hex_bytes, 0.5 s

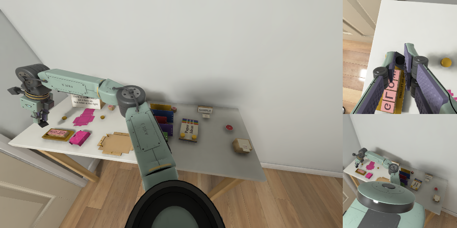R -623 397 364, -55 83 -11, -3 11 99, 13. Base. Camera 503, 0 71 70, 100 0 0

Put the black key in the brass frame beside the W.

7BC78E889A907A84DEFF8800800800
